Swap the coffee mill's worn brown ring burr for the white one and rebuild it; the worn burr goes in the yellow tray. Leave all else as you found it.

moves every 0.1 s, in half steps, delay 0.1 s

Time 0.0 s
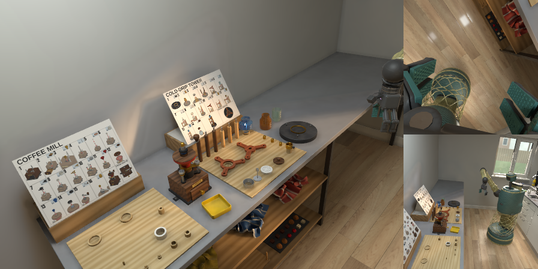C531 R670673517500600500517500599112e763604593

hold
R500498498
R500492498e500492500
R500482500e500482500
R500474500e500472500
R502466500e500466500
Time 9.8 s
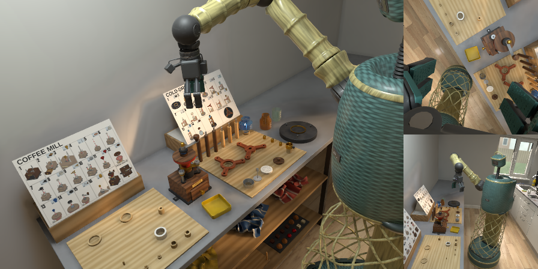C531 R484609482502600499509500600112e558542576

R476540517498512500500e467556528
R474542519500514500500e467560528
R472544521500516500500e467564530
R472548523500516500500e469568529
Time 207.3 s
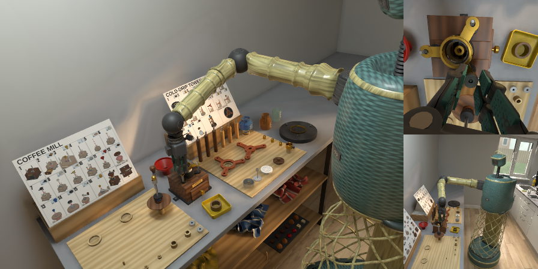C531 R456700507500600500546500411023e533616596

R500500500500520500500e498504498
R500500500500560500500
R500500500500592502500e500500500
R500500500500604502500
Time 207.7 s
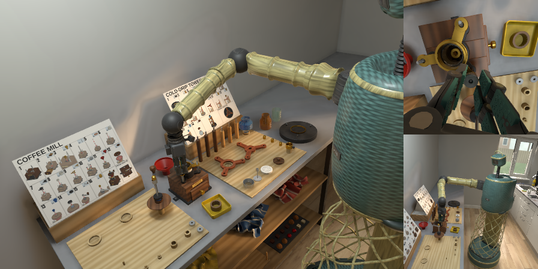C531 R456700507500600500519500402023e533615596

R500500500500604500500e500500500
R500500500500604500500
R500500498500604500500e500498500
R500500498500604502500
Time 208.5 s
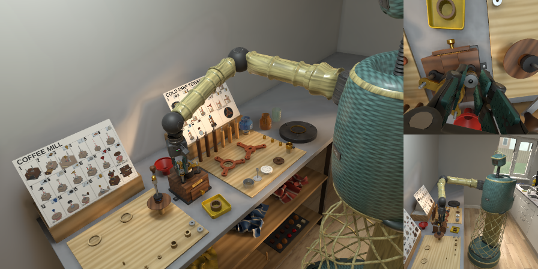C531 R456700507500600501402500480023e533614595

R500500498500604502500e500500500
R500500498500604502500
R500500498500604500500e500500500
R500500498498604502500
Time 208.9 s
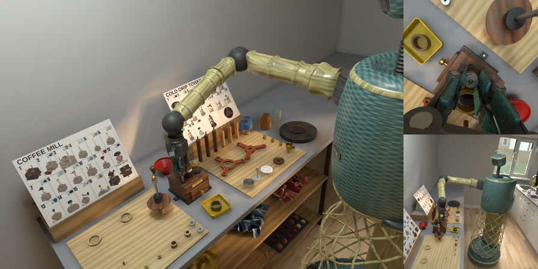C531 R456700507500600501416500554023e533614595

R500500498498604502500e500500500
R500500498500604500500
R500500498500604500500e498496496
R500500498500604502500e500500500
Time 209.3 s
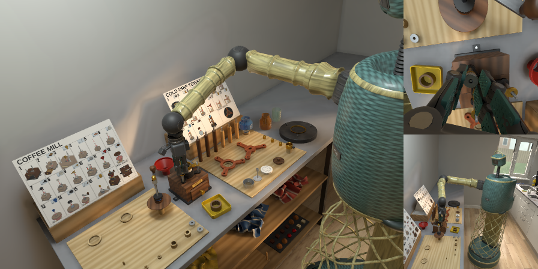C531 R456700507500600500478500598023e533613595

R500500498500604502500
R498500498498604502500e500498500
R498500498498604502500
R498500500498604502500e502496502
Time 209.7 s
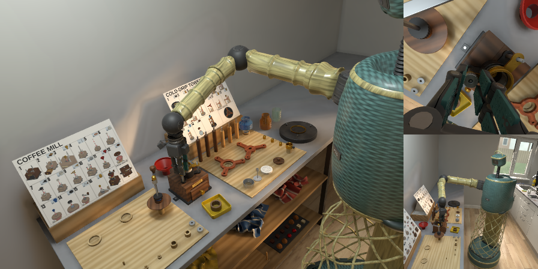C531 R456700507500600500553500585023e533612595

R498500500500604502500
R498500500500604502500e500500500
R500500500500604502500
R500500500498602502500e502496502
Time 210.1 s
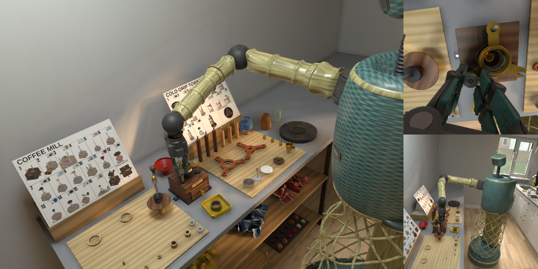C531 R456700507500600501597500524023e533611595

R500500500500570500500
R500500500500528500500
hold
hold
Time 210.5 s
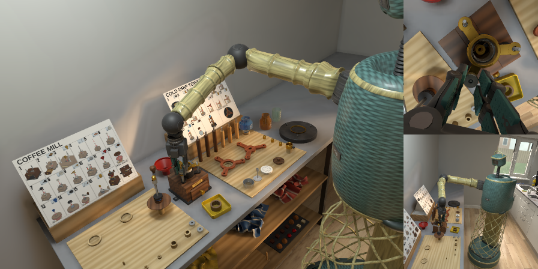C531 R456700507500600500599500483023e533610594

R500500500500488500510
R500500500500470500508
R500500500500440500500e502506504
R500498498500414500500e500510502
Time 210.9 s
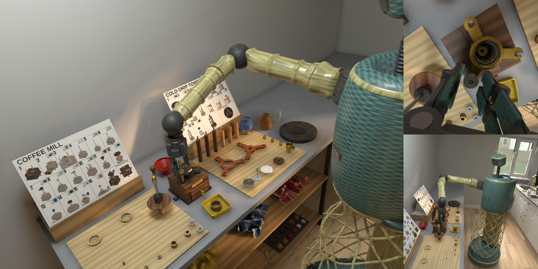C531 R456700507500600500600500499031e533610594

R500500498502402500500e500508502
R500500500502398500500
R502500498502398500500e500502500
R502498498500398500500e502508504
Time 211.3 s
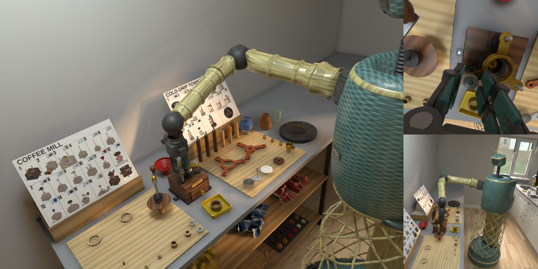C531 R456700507500600500576500566031e533611595

R502500500500398498500
R500498500500398498500e498504498
R500498498502398500500e500510502
R500498498502398500500
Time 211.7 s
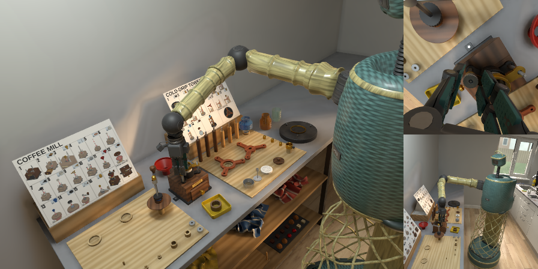C531 R456700507500600500509500600031e533612595

R500500500500398500500e500504500
R500500500500398498500
R502500500502398498500e502508504
R500498498500398500500
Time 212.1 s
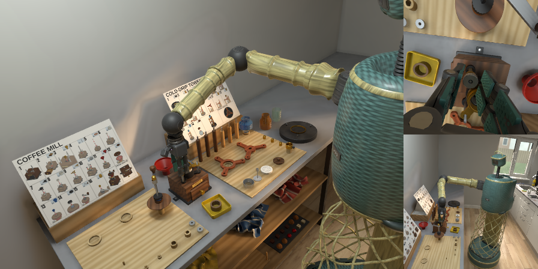C531 R456700507500600500438500578031e533613595

R502502498500398500500e502506504
R500498498500398500500
R500500500502400500500e498504498
R500498500502398500500e498506498
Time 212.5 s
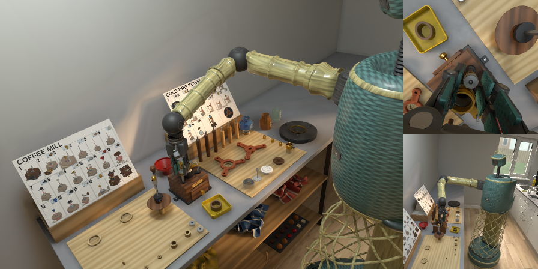C531 R456700507500600500401500514031e533614595

R502500500500398498500
R500498500500398498500e500502500
R500498498500398500500e502508504
R500500498500398500500
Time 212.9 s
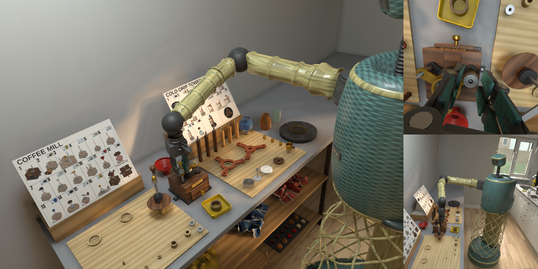C531 R456700507500600500419500442031e533614595

R500500500502398500500e498504498
R500500500502398500500
R502500498500400500500e502508504
R502498498500398500500
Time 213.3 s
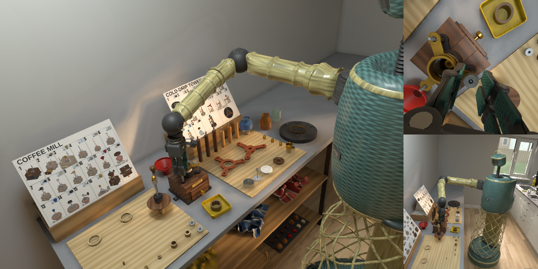C531 R456700507500600500481500402031e533615596

R500500500500398498500e500504500
R500500498500418498500
R500500498500458500500
hold
